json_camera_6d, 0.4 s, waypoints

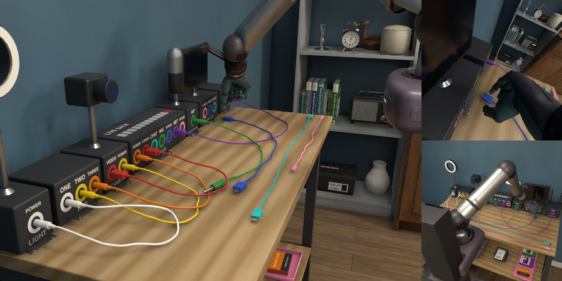R 48 -116 1397, -27 87 42, 41 -29 86, 17, tips 15 24 124, 15 69 125, 7 43 74, -10 40 66, -21 39 60. Base. Camera 1196, 0 -95 -32
{"arm": {"position": [0.048, -0.116, 1.397], "rotation": [-0.869, -0.409, 0.278, 0.412, -0.288, 0.864], "gripper": 0.017, "thumb": [0.015, 0.024, 0.124], "index": [0.015, 0.069, 0.125], "middle": [0.007, 0.043, 0.074], "ring": [-0.010, 0.040, 0.066], "little": [-0.021, 0.039, 0.060]}, "base": [0.000, 0.000, 0.000]}

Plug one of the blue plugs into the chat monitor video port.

{"arm": {"position": [0.076, -0.108, 1.405], "rotation": [-0.808, -0.445, 0.386, 0.531, -0.267, 0.804], "gripper": 0.017, "thumb": [0.016, 0.024, 0.124], "index": [0.015, 0.069, 0.125], "middle": [0.007, 0.043, 0.074], "ring": [-0.010, 0.040, 0.066], "little": [-0.021, 0.039, 0.060]}, "base": [0.000, 0.000, 0.000]}
